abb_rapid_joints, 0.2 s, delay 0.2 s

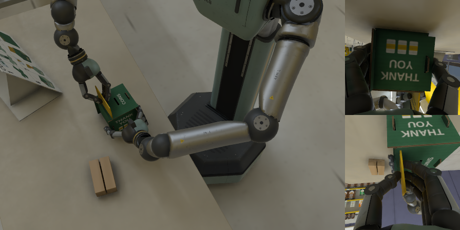R joints 104 54 -118 103 -39 24 -22, 555 -166 147, 8 60 -79, -98 20 6, 0, tips 0 -11 145, 23 8 146, 0 7 146, -23 6 147. L joints 64 22 -83 69 -49 32 -58, 538 -89 58, -23 -84 -49, 97 -26 -1, 113, tips 0 65 145, 23 -60 146, 0 -65 147, -23 -67 148. Torso joints 729. Camera 937 494 1198, -40 -35 -85, -66 75 0
T_ROB_R: MoveAbsJ [104.1,54.5,-118.4,102.8,-38.9,24.3,-22.0], vmax, fine, tool0;
T_ROB_R: g_MoveTo 0.0;
T_ROB_R: Set_thumb [0.0,-10.6,145.1];
T_ROB_R: Set_index [23.0,7.9,146.3];
T_ROB_R: Set_middle [0.0,7.0,146.5];
T_ROB_R: Set_ring [-23.0,6.3,146.8];
T_ROB_L: MoveAbsJ [64.1,21.6,-82.6,68.9,-49.1,32.5,-57.8], vmax, fine, tool0;
T_ROB_L: g_MoveTo 112.7;
T_ROB_L: Set_thumb [0.0,64.9,145.4];
T_ROB_L: Set_index [23.0,-60.0,146.1];
T_ROB_L: Set_middle [0.0,-65.5,146.8];
T_ROB_L: Set_ring [-23.0,-67.3,147.8];
Set_torso [728.7];

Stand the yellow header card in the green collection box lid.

T_ROB_R: MoveAbsJ [104.1,54.5,-118.4,102.9,-38.9,24.2,-21.9], vmax, fine, tool0;
T_ROB_R: g_MoveTo 7.9;
T_ROB_R: Set_thumb [0.0,-15.5,145.1];
T_ROB_R: Set_index [23.0,13.5,146.2];
T_ROB_R: Set_middle [0.0,13.3,146.5];
T_ROB_R: Set_ring [-23.0,13.1,146.9];
T_ROB_L: g_MoveTo 119.7;
T_ROB_L: Set_thumb [0.0,70.8,145.3];
T_ROB_L: Set_index [23.0,-65.8,146.1];
T_ROB_L: Set_middle [0.0,-69.4,147.0];
T_ROB_L: Set_ring [-23.0,-71.6,147.6];
